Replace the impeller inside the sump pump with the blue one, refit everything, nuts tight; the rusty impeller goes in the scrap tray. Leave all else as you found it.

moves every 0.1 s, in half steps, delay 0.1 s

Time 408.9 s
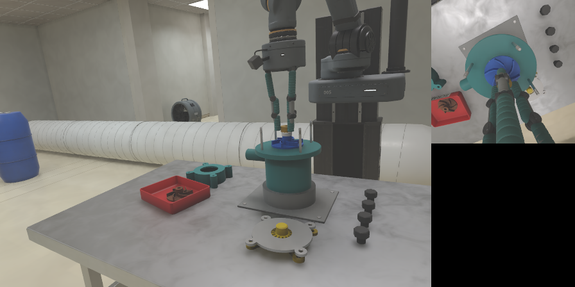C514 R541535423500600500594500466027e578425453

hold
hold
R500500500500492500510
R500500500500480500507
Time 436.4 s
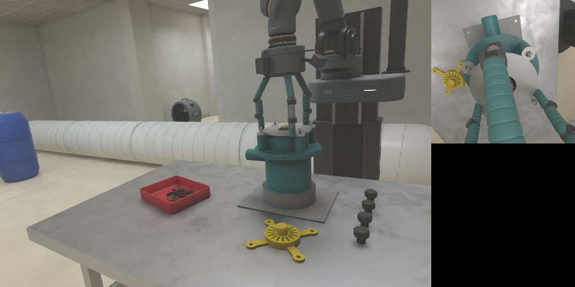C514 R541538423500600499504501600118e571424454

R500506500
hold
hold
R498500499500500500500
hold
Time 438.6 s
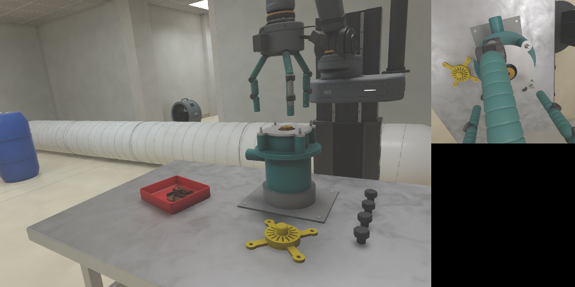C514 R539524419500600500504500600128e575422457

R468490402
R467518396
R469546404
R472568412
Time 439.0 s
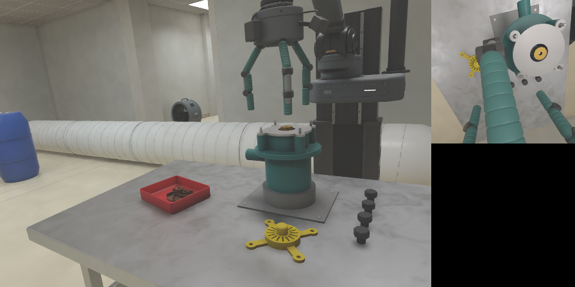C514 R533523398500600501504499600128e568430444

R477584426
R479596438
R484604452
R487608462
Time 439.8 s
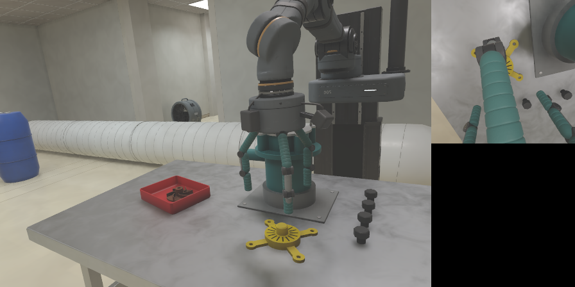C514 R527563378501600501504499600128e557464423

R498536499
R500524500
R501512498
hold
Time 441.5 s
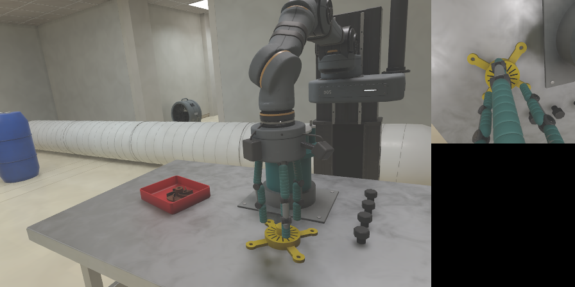C514 R527575377500600500504500600060e555473420

R500510500
R500510500
hold
hold
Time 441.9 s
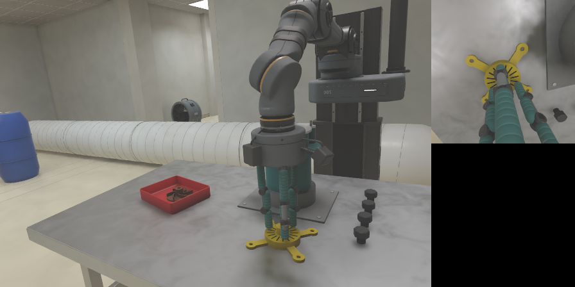C514 R527577378500600500504500600042e555475420

hold
R500500500500500500472
hold
hold
hold
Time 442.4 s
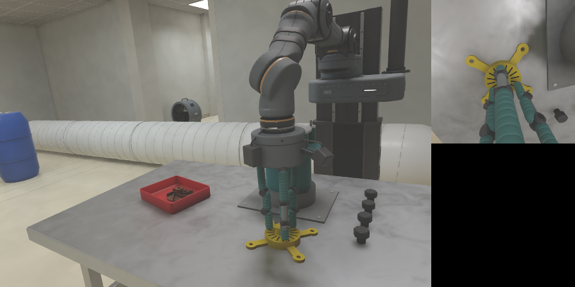C514 R527577378500600500504500600037e555475420

hold
hold
hold
hold
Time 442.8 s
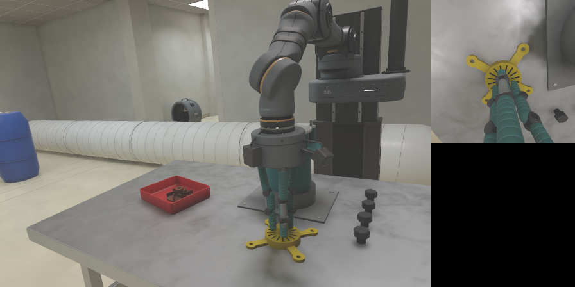C514 R527577378500600500504500600023e555475420

hold
hold
R500498500
R500490500
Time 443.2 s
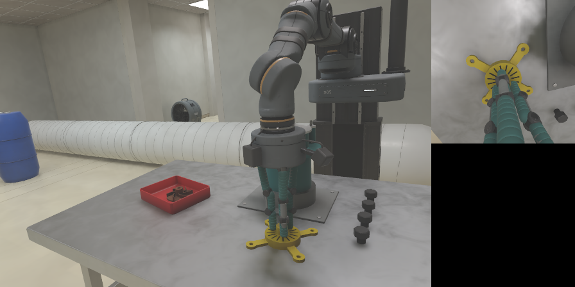C514 R527577378500600500504500600022e555475420

R500476500
R500458500
R500446500
R499440502
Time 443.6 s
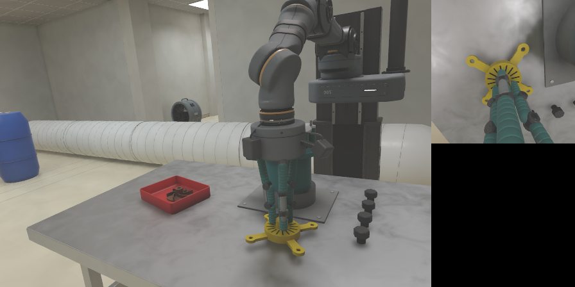C514 R527572377500600500504500600022e556471421

R499438502
R502438501
R502438501
R500438500
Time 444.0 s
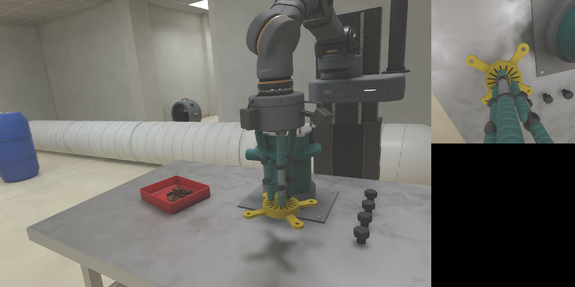C514 R527559377500600500504500600022e557463423

R500436500
R501422503
R502408505
R505396513
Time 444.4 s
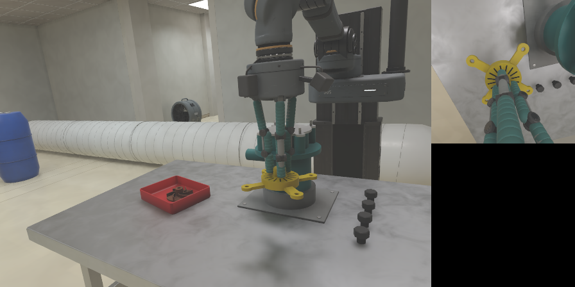C514 R527544378500600500504500600022e558456426

R508392524
R514396540
R521408557
R527430576
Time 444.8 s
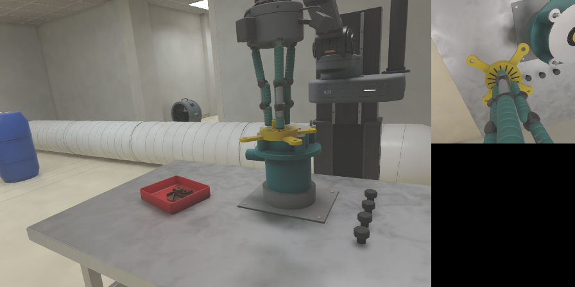C514 R528521383500600499504501600022e561444432

R529454590
R532484601
R537510605
R535532600
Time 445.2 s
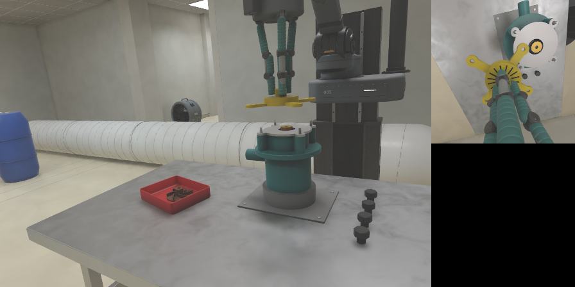C514 R535511404499600499504501600022e572424453

R532544588
R523546565
R514540540
R506530519
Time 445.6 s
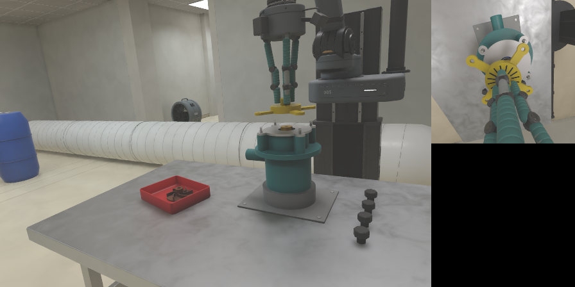C514 R541518420500600499504501600022e577420460

R503520508
hold
hold
hold
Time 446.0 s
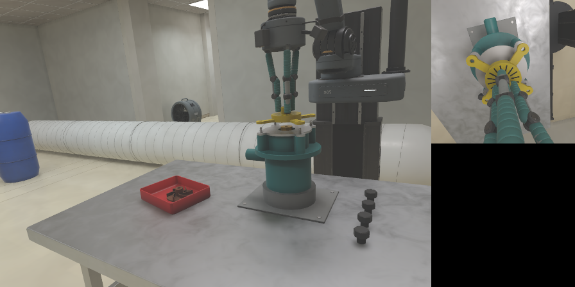C514 R541523423500600500504500600022e576420460

R500502500
R500504500
R500508500
R500510500
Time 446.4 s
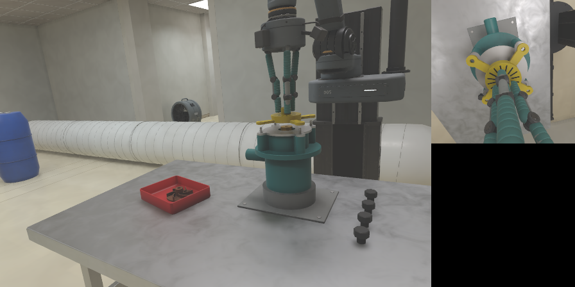C514 R541524423500600500504500600022e576420460

R500510500
R500510500
R500510500
R500512500
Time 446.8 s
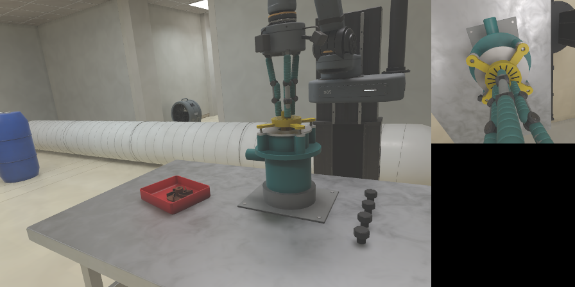C514 R541526423500600500504500600022e575421459

R500512500
R500510500
R500510500
hold
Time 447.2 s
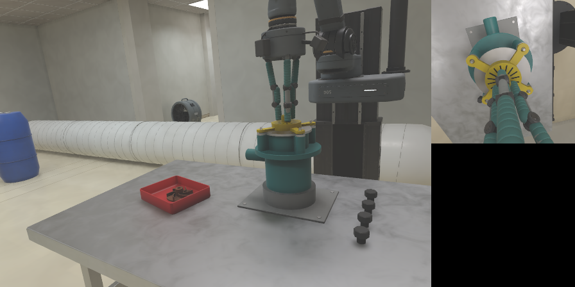C514 R541529423500600500504500600022e575421458

R500502500
hold
hold
R500502500500498500520
R500502500500496500500
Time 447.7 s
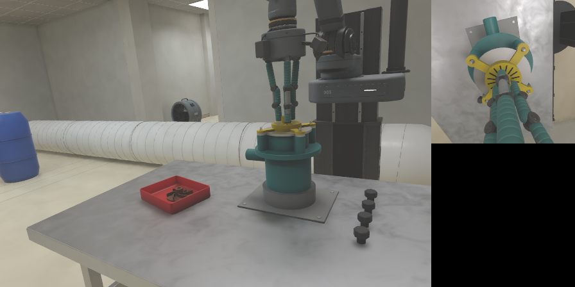C514 R541529423500600500504500600022e574422458

hold
hold
hold
hold
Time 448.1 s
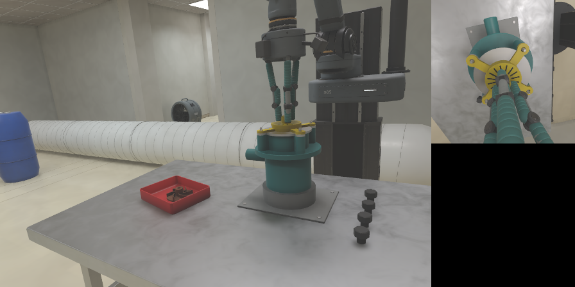C514 R541529423500600500502500600023e574422458

R500494500
R500488500500502500500
R500478500
R501470498
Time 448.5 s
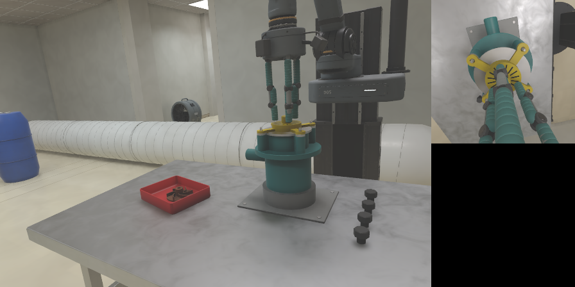C514 R541528423500600500503500600042e575421459

R505454485
R512446468
R526466439
R536494415
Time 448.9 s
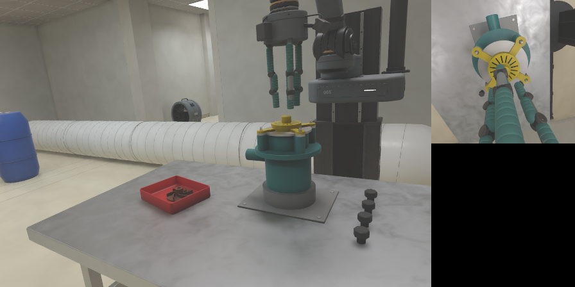C514 R543518419500600500503500600042e578420460

R540524402
R541544400
R541560404
R538572410
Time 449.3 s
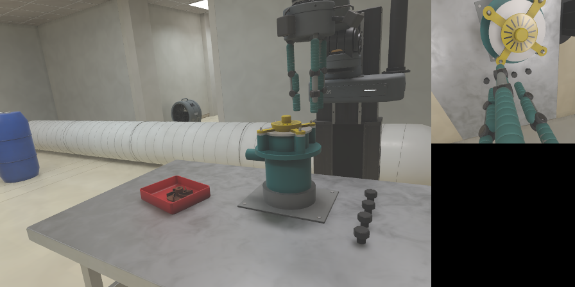C514 R551522400500600501503499600042e579426446

R535582417
R529590423
R527598433
R524604443
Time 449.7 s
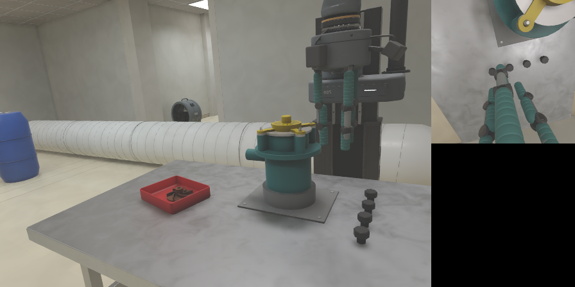C514 R560542380500600501503499600042e580442425

R518606455
R512604466
R506586479
R503562490
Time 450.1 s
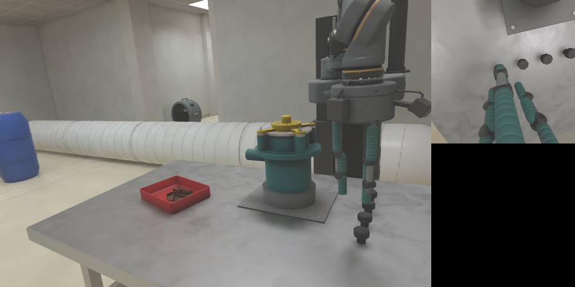C514 R563562371500600501503499600042e580455416

R499540497
R498524499
R498512499
hold
